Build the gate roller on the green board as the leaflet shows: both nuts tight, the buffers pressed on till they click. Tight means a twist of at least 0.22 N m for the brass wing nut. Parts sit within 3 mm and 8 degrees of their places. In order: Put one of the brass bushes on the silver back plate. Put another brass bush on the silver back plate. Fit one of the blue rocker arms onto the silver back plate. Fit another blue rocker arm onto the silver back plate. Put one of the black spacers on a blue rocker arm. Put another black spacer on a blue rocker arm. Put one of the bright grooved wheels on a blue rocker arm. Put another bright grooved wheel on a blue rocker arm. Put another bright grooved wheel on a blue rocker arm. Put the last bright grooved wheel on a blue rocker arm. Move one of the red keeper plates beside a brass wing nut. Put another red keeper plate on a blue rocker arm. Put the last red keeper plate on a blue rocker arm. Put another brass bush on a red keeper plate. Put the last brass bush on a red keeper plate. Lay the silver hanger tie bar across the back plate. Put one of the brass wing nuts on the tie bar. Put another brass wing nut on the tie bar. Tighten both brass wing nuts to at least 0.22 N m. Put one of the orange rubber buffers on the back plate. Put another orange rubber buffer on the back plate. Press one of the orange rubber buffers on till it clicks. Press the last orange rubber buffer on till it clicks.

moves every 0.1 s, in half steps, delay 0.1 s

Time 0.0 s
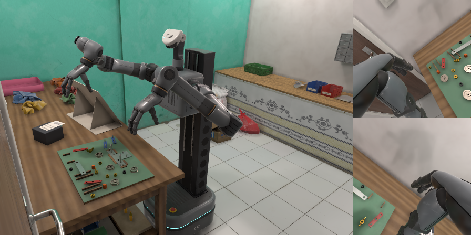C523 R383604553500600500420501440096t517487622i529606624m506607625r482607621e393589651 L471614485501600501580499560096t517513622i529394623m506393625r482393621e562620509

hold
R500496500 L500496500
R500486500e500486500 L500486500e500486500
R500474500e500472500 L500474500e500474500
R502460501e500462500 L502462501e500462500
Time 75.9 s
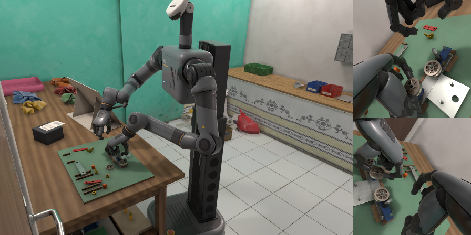C523 R413660545500600500466500406027t517516608i527577609m506543574r487540567e439615656 L434674522501600500598499518018t517478608i526431608m506456564r487458557e538633487

L500506500
L500506500
L502508501
L502510501
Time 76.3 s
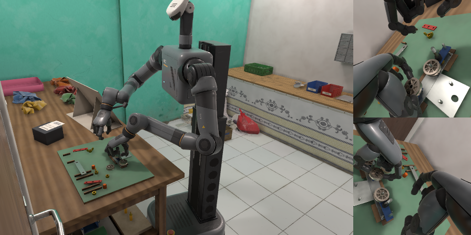C523 R413660545500600500466500406027t517516608i527577609m506543574r487540567e439615656 L434676522501600500598499518018t517478608i526431608m506456564r487458557e538634487

L500512500
L500510500
L500508500
hold
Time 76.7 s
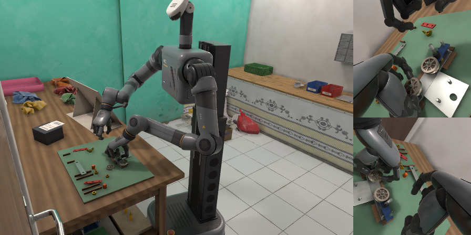C523 R413660545500600500466500406027t517516608i527577609m506543574r487540567e439615656 L434678522501600500598499518018t517478608i526431608m506456564r487458557e538634488

hold
hold
L500500500t501497499i500503499
Lt500499500i500501500
Lt500501500i500499500
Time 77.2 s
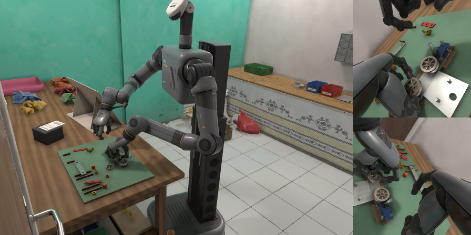C523 R413660545500600500466500406027t517516608i527577609m506543574r487540567e439615656 L434679522501600500598499518019t517478608i526430609m506456564r487458557e538634488

L500496500t500502500i500499500
L500478500t500503500i500498500
L500456500500502500500t500503500i500498500e493494486
L496434494500506500500t500503500i500497500m500500502r500500501e484490476
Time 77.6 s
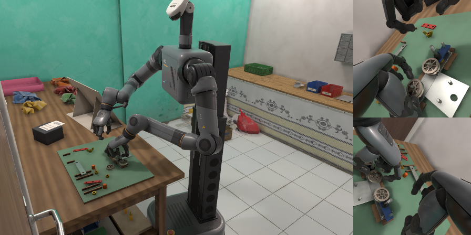C523 R413660545500600500466500406027t517516608i527577609m506543574r487540567e439615656 L434675522501600501598499518022t517481608i526428609m506456564r487458557e538634488

L492426483500514500500t501496500i500503500m500500511r500502510
L479440463500524500500i500505500
R502500496 L469464445500530500500t500495500
R507508479501494498500 L463484436500534500500t500497500i500504500
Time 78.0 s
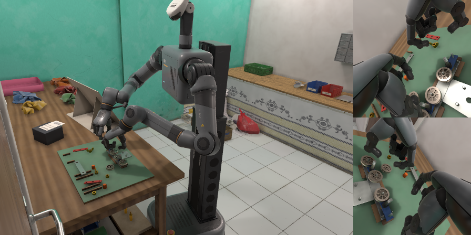C523 R413660545500600500466500406027t517516608i527577609m506543574r487540567e439615656 L431662517501600500600499505018t518478608i526430609m506456574r487460566e535630480

R514516458501486498500 L462494431500536500500
R520524434502478501500 L461500429500534500500t500498500
R527530418500474500500 L461500429500534500500t500502500
R531532409500472500500 L461500429500534500500t500499499i500503499m500500499r500500499
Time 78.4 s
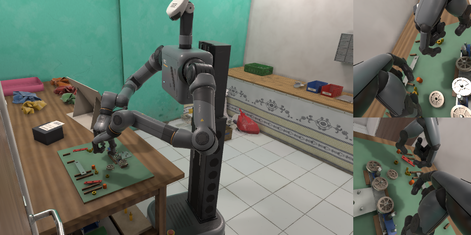C523 R416664535501600501478501402027t517516608i527577609m506543574r487540567e436617649 L423661502501600500598499479014t517475608i526433609m506456575r487460567e531621468

R534534408500470500500 L461498429502534501500t500499500i500500501m500500501r500499500
R533534410499470502500 L462498431502534501500t500499500i500501500m500501500
R530534417497472501500 L462498433500534500500t500499500i500499500m500500501
R522530435498478499500 L468498443500530500500
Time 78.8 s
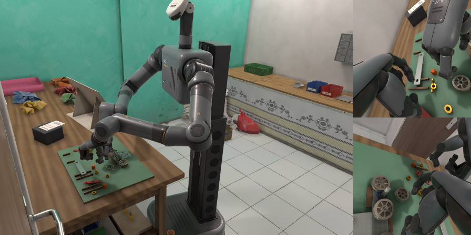C523 R424672515500600501500501400027t517516608i527577609m506543574r487540567e432619630 L415661486501600500589499455013t518475608i526434609m506456575r487459567e524611460

R515526456498486499500 L475500457502522501500i500499500r500501500
R507516479 L486500477500512500500
R502506494500498500500
hold
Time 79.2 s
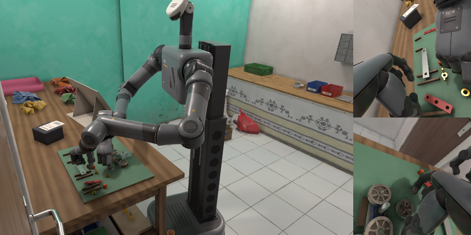C523 R426677507501600501509501400027t517516608i527577609m506543574r487540567e431619619 L410661478501600500582499443013t518474608i526434609m506456575r487460567e517607458

R501498503
hold
R500500500
R500508500
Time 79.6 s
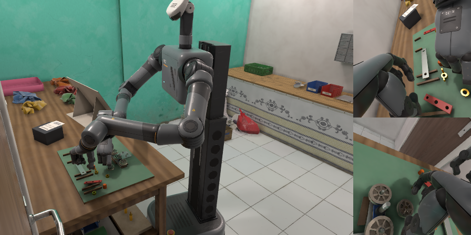C523 R427677507501600501509501400027t517516608i527577609m506543574r487540567e431619619 L410661478501600500582499443013t518474608i526434609m506456575r487460567e516607458

R502516501
R502520501
R500522500
R500520500
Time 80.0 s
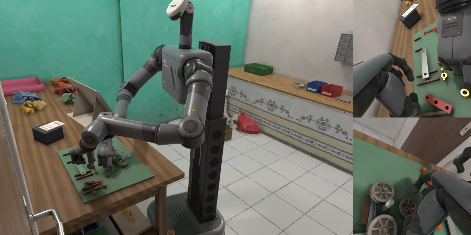C523 R427680507501600501509501400027t517516608i527577609m506543574r487540567e432620619 L410661479501600500582499443013t518474608i526434609m506456575r487460567e516607458

R500516500
hold
hold
Rt501503500i500497500
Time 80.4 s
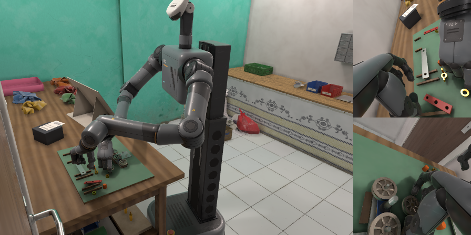C523 R427682507501600501509501400027t517516608i527577609m506543574r487540567e433620618 L410661479501600500582499443013t518474608i526434609m506456575r487460567e516607458

Rt500505500i499495500
Rt500505500
Ri500495500
Rt500498500i499495500
Ri500500501
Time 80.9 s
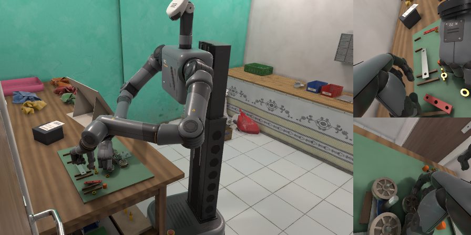C523 R427683507501600501509501400021t517520608i526572609m506543574r487540567e433620618 L410661479501600500582499443013t518474608i526434609m506456575r487460567e516607458

Rt501501499i500499499r500501499
Rt501505499i500497499m500500497r500500497
Rt501506499i500495498
R500500500m500500497r500500497
Rt500506499i499494498m500500497r500500497
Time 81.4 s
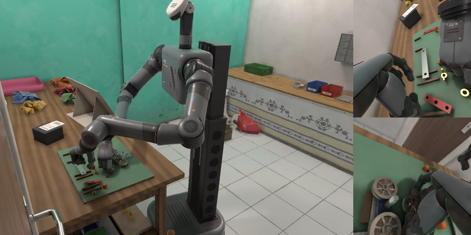C523 R427683507501600501509501400019t517521607i526570608m506543572r487540564e433620618 L410661479501600500582499443013t518474608i526434609m506456575r487460567e516607458

Rm500500497r500500497
Rm500500497r500500497
R499498502m500500497r500500497e496496505
R499482508497504501500m500500497e494494515
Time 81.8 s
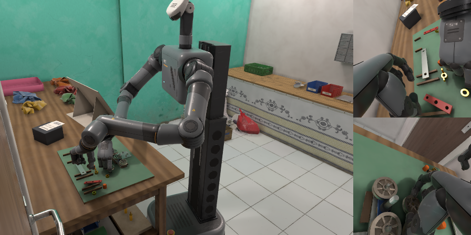C523 R427683507501600501509501400018t517522607i526570608m506543569r487540561e433620618 L410661479501600500582499443013t518474608i526434609m506456575r487460567e516607458

R496466520498508499500m500500497r500501498
R490456544500518500500
R485454563500526500500
R483454575500532500500m500501499r500501499
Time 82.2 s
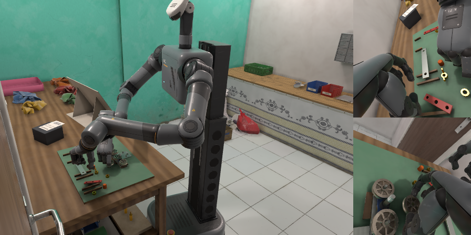C523 R425677512501600500502500400018t516522608i526570608m506543565r487541558e432620624 L410661478501600500582499443013t518474608i526434609m506456575r487460567e516607458

R481456579500532500500
R480458581500532500500
R480460581502534501500
R479462583503534499500
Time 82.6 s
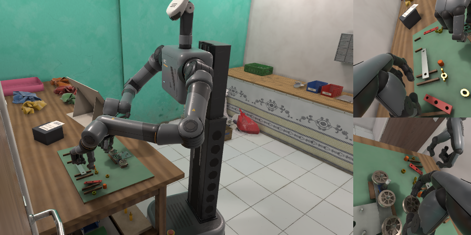C523 R421667528500600499479499402019t516522608i526570608m506544564r487542557e436620641 L410661479501600500582499443013t518474608i526434609m506456575r487460567e516607458

R481472579501532498500
R485510563500530500500
R490546544502524501500
R495558522502514501500
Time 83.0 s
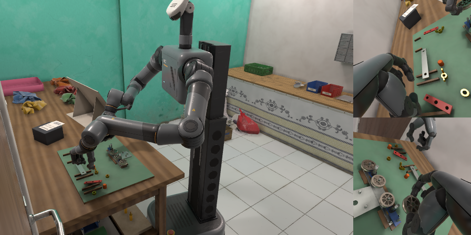C523 R417663544501600499456499410019t516522608i526570608m506544564r487542557e443619655 L410661479501600500582499443013t518474608i526434609m506456575r487460567e516607458

R500546504
R501526498
R500510500
hold
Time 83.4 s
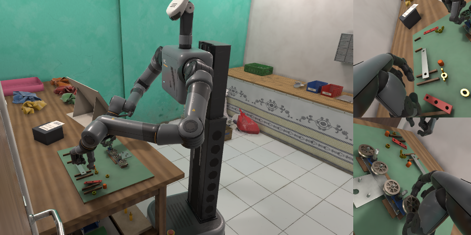C523 R417672547500600500450500413019t516522608i526570608m506544564r487542557e447622656 L410661479501600500582499443013t518474608i526434609m506456575r487460567e516607458

hold
hold
R500500500
R500504500
R500506500
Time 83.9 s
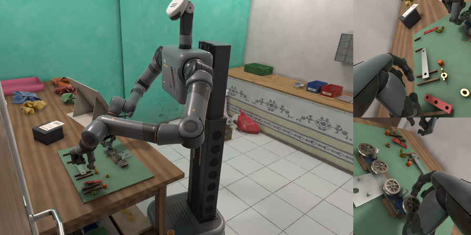C523 R416673547500600500450500413019t516522608i526570608m506544564r487542557e448622656 L410661479501600500582499443013t518474608i526434609m506456575r487460567e516607458

R502506501
R502504501
R500504500
R500504500
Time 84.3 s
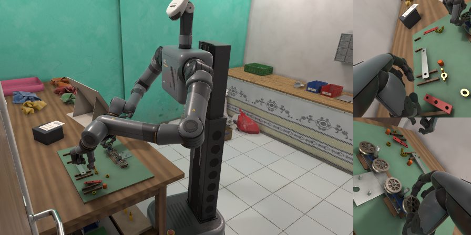C523 R417674547500600500450500413019t516522608i526570608m506544564r487542557e448623656 L410661479501600500582499443013t518474608i526434609m506456575r487460567e516607458

R500506500
R500508500
R500510500t502505499i499494499m500501499r500501499
R500510500
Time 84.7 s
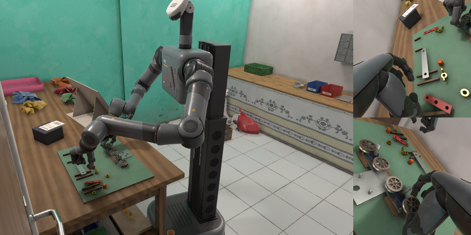C523 R416676547500600500450500413019t516522608i526570608m506544564r487542557e448623656 L410661479501600500582499443013t518474608i526434609m506456575r487460567e516607458

R500510500
R500508500
R500506500
hold
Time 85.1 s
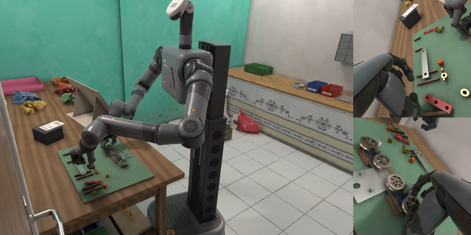C523 R416678547500600500450500413019t517522608i526570609m506545563r486543556e449623656 L410661479501600500582499443013t518474608i526434609m506456575r487460567e516607458

hold
R502502501t501504498i499495498 L502508501499514497500
Rt501501500i500498500 L506518502496528494500
R500502500501500498500t500499500i500501500 L506522501494532493500
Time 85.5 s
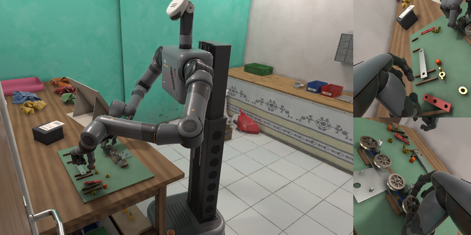C523 R417678547500600500450500413019t517522608i526570609m506545563r486543556e449624656 L411663479502600499578498438013t518474608i526434609m506456575r487460567e516606458

R500496500t500498500i500501500 L504522500494532493500
R500480504t500498500i500502500 L504522500495532491500
R500462515t500497500i500502500 L506522501495532491500
R499454543500502500500t500497500i500504500m500500501r500500501 L508522501495532491500
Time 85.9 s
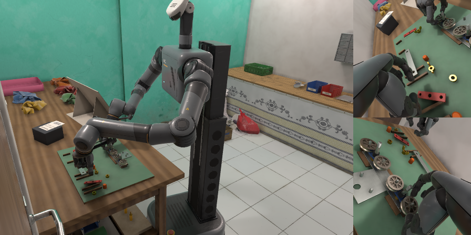C523 R417675548501600500450501413022t517520608i526572609m506545563r486543556e449623656 L412668479507600494561491421013t518474608i526434609m506456575r487460567e509606459

R498456569t500504500i500496500m500498512r500497511 L506522502494532493500
R501466588500502500500 L505522504494532493500
R500476596500502500500e524430585 L506522502495532491500
R500480600t500503500i499495500 L506522501495532491500
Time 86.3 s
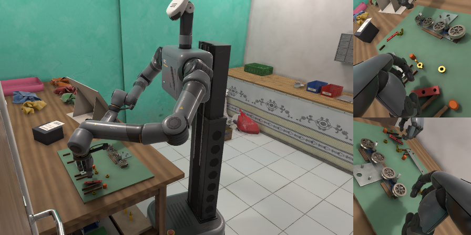C523 R416667563501600500449500414018t517522608i526569609m506543574r487540566e451615668 L414673479510599488539485409013t518474608i526434609m506456575r487460567e502606461

R499480598501504498500t500502500 L506520501494530493500
R499480593t500502500 L504512500497518497500
R498482589t500503500
R499484572500502500500t500500499i500498499m500500499r500500499
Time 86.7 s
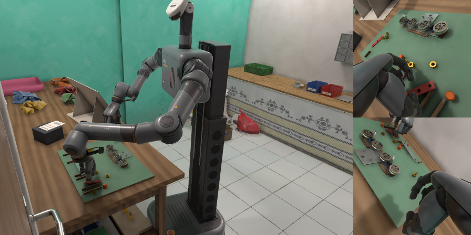C523 R416663584501600500447500415013t517525608i526565609m506543575r487540567e457596685 L415676479512598484523482404013t518474608i526434609m506456575r487460567e496605464

R502488551t500501500i500500499m500501500r500501500 L502500501500500500500
R500496526t500501500
hold
R500500500
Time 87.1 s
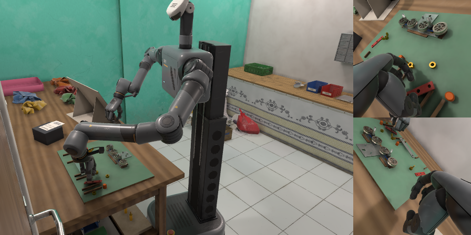C523 R416661593501600499447500416011t517527608i526565609m506544575r487541567e461581691 L415676479512598484522482404013t518474608i526434609m506456575r487460567e497606464

Rr500499500
L500500500
R500500500 L500504500498500499500
L500508500
L500510500
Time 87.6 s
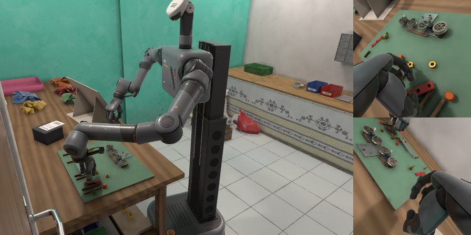C523 R416661593501600500447500416011t517527608i526565609m506544575r487540567e461580691 L415676479512598484523481404013t518474608i526434609m506456575r487460567e496606464

L500510500
L500510500
L500510500
L500510500
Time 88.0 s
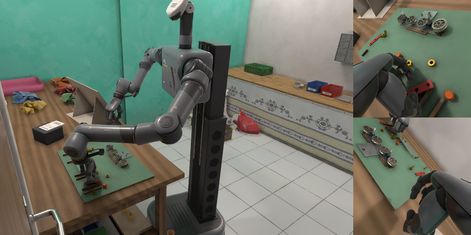C523 R416661593501600500446500416011t517527608i526565609m506544575r487540567e461581691 L415679479513598484522481404013t518474608i526434609m506456575r487460567e496606464

L500510500
L500510500
L500510500
L502510501
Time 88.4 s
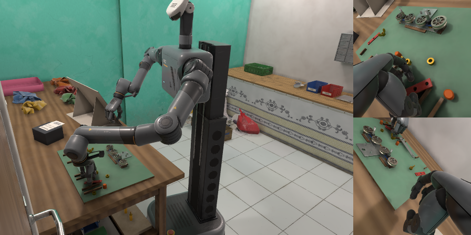C523 R415661593501600500446500416011t517527608i526565609m506544575r487540567e461581691 L415681479513598484522481404013t518474608i526434609m506456575r487460567e496607465

L502508501
L500506500
hold
hold
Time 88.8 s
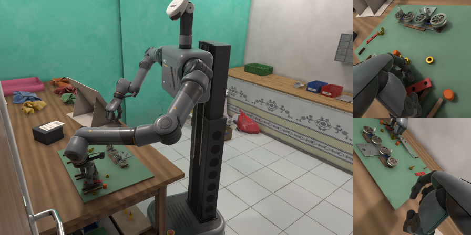C523 R416661593501600500446500416011t517527608i526565609m506544575r487540567e461581691 L415682479513598484522481404013t518474607i526434609m506456575r487460567e495608466

Lt500497500i500503500
Lt500495500i500505500
hold
Li500505500
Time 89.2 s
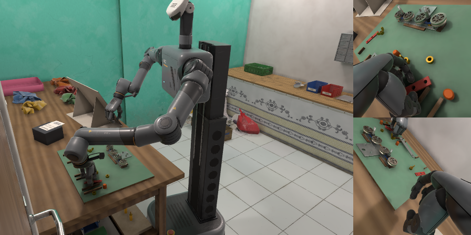C523 R416661593501600500446500416011t517527608i526565609m506544575r487540567e461581691 L415683479512598483522481404008t518471607i525437609m506456575r487460567e495608466

Li500505500
Lt500499500i500505500
Lt499498500i500499500
Lt499497500i500498500
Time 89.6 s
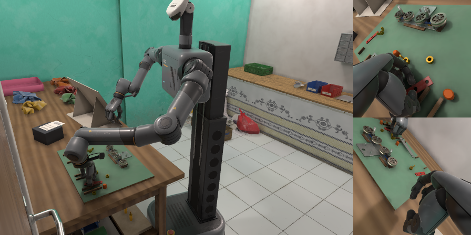C523 R415661593501600500446500416011t517527608i526565609m506544575r487540567e461581691 L415683479512598484522481404003t518469607i525442609m506456575r487460567e495608466

Lt500496500
Lt500496500
Lt500496500
Lt500496500
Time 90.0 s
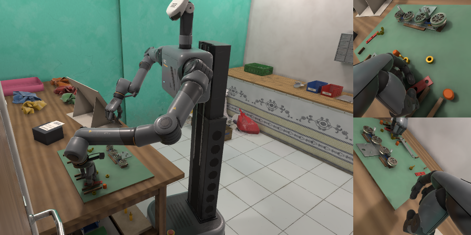C523 R416661593501600500446500416011t517527608i526565609m506544575r487540567e461581691 L415683479512598484522481404000t517464608i525440609m506456575r487460567e495608466

Lt500497500
Lt500497500
Lt500497500
Lt500497500
Lt501500499i500503499m500500499r500500499
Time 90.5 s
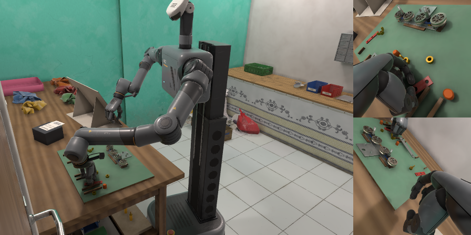C523 R416661593501600500446500416011t517527608i526565609m506544575r487540567e461581691 L415683479512598484522481404000t517460608i525440609m506456575r487460567e495608466

Lt501498498i500506498m500500497r500500497
Lt501497497i500506497
Lt500497498m500500497r500500497
Lt499500502i500502502m500500502r500500502
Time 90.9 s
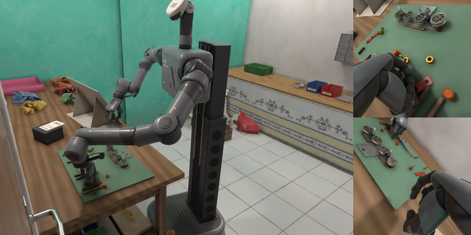C523 R415661593501600500446500416011t517527608i526565609m506544575r487540567e461581691 L415683479512598484522481404000t518457605i525445607m506456572r487460564e495608466

Li500502502r500500503
Li500503501
Lt500499500i500501500
Lt501496498i500503498m500500499r500500499
L501500498t501495497i500504497m500500497r500500498
Lt500500499i500500499m500500498
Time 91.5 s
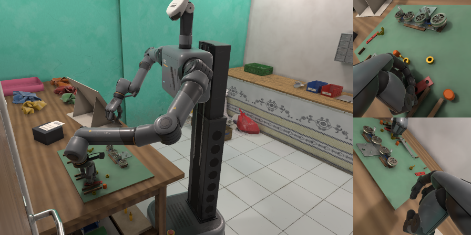C523 R416661593501600500446500416011t517527608i526565609m506544575r487540567e461581691 L415682479512598483522481404000t517458607i524447609m506456574r487460566e495608466

L500498500t500510500i501492500m500500501r500500501
L500496500t500516501i501487501
L500496500t500514501m500500502
L500496500
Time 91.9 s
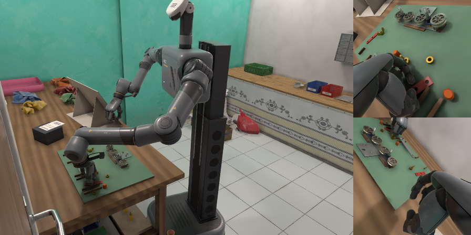C523 R416661593501600500446500416011t517527608i526565609m506544575r487540567e461581691 L415682479512598483522481404006t517469608i525437609m506456574r487460566e495608466

L500496500t500503500i500498500
L500488500
L500478500
L500474500
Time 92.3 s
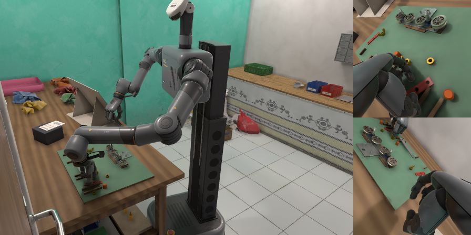C523 R415661593501600500447500416011t517527608i526565609m506544575r487540567e461581691 L415680479513598483522481404012t517474608i526434609m506456575r487460566e496607465

L499476502
L499486502
L500494500
hold
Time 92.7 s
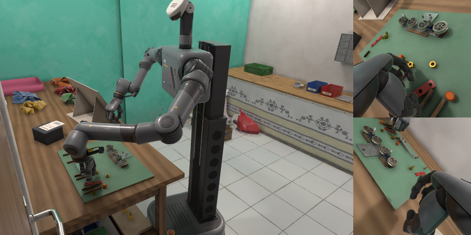C523 R415661593501600500447500416011t517527608i526565609m506544575r487540567e461581691 L415676479512598483522481404012t517474608i526434609m506456575r487460566e496606464

hold
L500482500
L500466500
L500458500
L500462500
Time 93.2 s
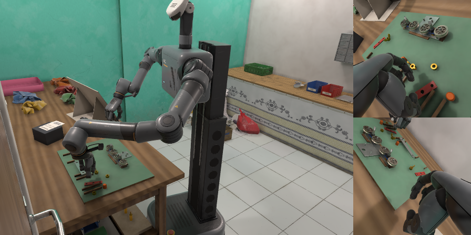C523 R415661593501600500446500416011t517527608i526565609m506544575r487540567e461581691 L415671479512598484522481404012t517474608i526434609m506456575r487460566e497605463

L500476500
L500492500
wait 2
Lt500501501i500498502
Lt500507508i501491510
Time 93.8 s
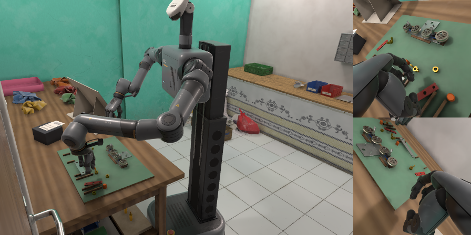C523 R415661593501600500446500416011t517527608i526565609m506544575r487540567e461581691 L415667479512598484523481404012t517474608i526434609m506456575r487460566e497603462

Lt500520515i502477516
Lt500530513i503469512
Lt500531506i502475504
Li501485498
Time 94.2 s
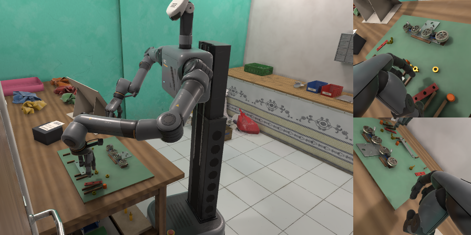C523 R415661593501600500446500416011t517527608i526565609m506544575r487540567e461581691 L415667479513598484523481404044t517493622i528409626m506456575r487460566e497603462

hold
hold
hold
Lt500501500
hold
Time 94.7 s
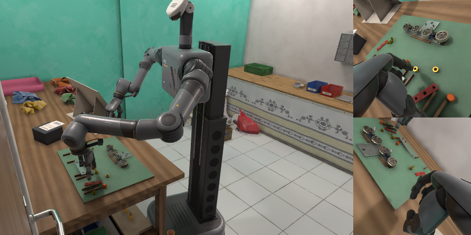C523 R415661593501600500446500416011t517527608i526565609m506544575r487540567e461581691 L415667479512598484522481404071t517513622i529394624m506456575r487460566e497603462

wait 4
L501502498500472504500t500490502i500503501
L502506496501446507500t500484502i499509501e549504482
L505510493500436509500t500484501i499511501
L504508495500436509500t500495500i499511500
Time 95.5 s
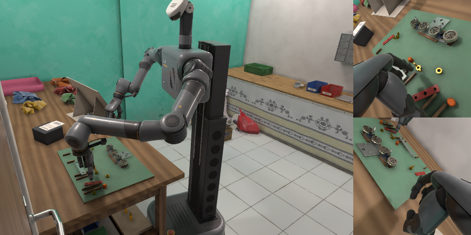C523 R415661593501600500446500416011t517527608i526565609m506544575r487540567e461581691 L415668479513598486541482411061t517504623i529399625m506456575r487460566e502604460

L503508497502436510500t500496500i500505500
L502508496502436510500t500493500i500505500
L502510496500434509500t500497500i500502500
L503508497500436509500t500498500i500502500
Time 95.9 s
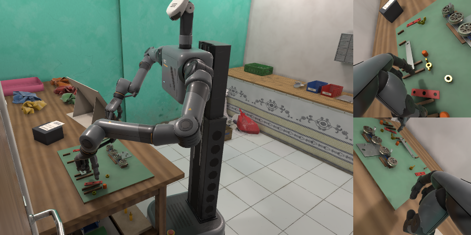C523 R415661593501600500447500416011t517527608i526565609m506544575r487540567e461581691 L415670478512599493579486440046t517495624i528409625m506456575r487460566e514606458

L505508498500436511500t500502500i500502500
L503510497500436511500
L503510497500436509500i500502500
L503510497500436509500
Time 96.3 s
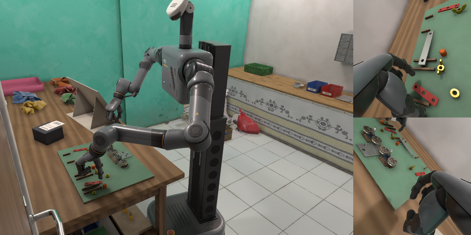C523 R416661593501600500447500416011t517527608i526565609m506544575r487540567e461581691 L416671477508600497598492483044t517494624i527412625m506456575r487460566e523612461

L503510497500436509500
L503510497500440509500
L503506499499462506500
L503502499499484502500
